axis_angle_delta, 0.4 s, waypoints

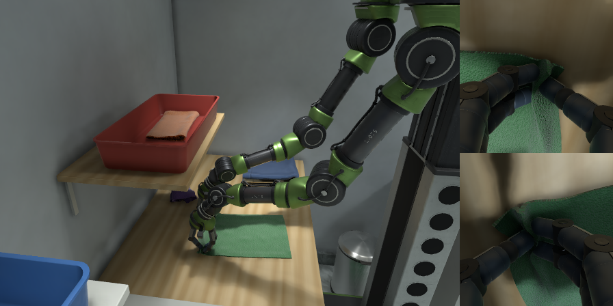R 623 -97 19, -1 0 -100, -100 4 1, 0, tips 0 -10 144, 12 4 145, -12 3 145. L 607 91 20, -1 0 -100, 100 3 -1, 0, tips 0 11 144, 12 -6 146, -12 -8 146. Base. Camera 392 937 806, 13 -89 -43, -99 -14 0

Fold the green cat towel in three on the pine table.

right position: -1.6 -0.2 2.6; rotation: 0.03 -0.93 0.37 6.2; thumb: 0.0 2.9 -1.8; index: 0.0 -2.3 -1.3; middle: 0.0 -2.3 -1.4
left position: -1.7 -0.1 2.6; rotation: 0.05 -0.95 0.30 6.0; gripper: 0.0; thumb: 0.0 -3.1 -1.9; index: 0.0 2.6 -1.5; middle: 0.0 2.4 -1.3
